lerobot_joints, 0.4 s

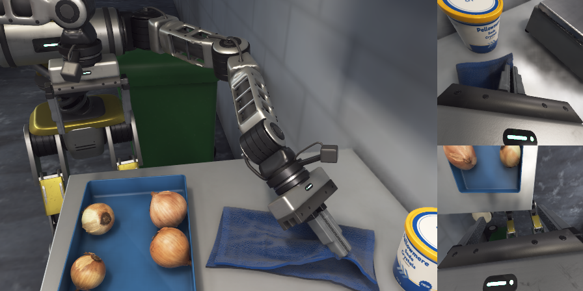R joints 121 5 -101 84 -59 87 -105, 401 44 1050, 0 0 -100, 0 -100 0, 110. L joints 89 31 -101 47 -130 46 65, 747 373 946, 73 35 -59, 43 -90 0, 4. Torso joints 363. Camera 1035 47 1390, -78 31 -55, 36 93 2
{"right_j1.pos": 120.7, "right_j2.pos": 5.0, "right_j3.pos": -100.8, "right_j4.pos": 83.5, "right_j5.pos": -58.7, "right_j6.pos": 86.6, "right_j7.pos": -105.3, "right_grip.pos": 100, "left_j1.pos": 89.2, "left_j2.pos": 30.9, "left_j3.pos": -100.9, "left_j4.pos": 47.2, "left_j5.pos": -130.5, "left_j6.pos": 46.3, "left_j7.pos": 64.6, "left_grip.pos": 3, "t1.pos": 362.7}

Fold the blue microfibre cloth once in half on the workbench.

{"right_j1.pos": 120.7, "right_j2.pos": 5.0, "right_j3.pos": -100.7, "right_j4.pos": 83.6, "right_j5.pos": -58.8, "right_j6.pos": 86.6, "right_j7.pos": -105.3, "right_grip.pos": 100, "left_j1.pos": 90.4, "left_j2.pos": 31.0, "left_j3.pos": -102.9, "left_j4.pos": 47.6, "left_j5.pos": -129.2, "left_j6.pos": 46.2, "left_j7.pos": 65.1, "left_grip.pos": 5, "t1.pos": 363.0}
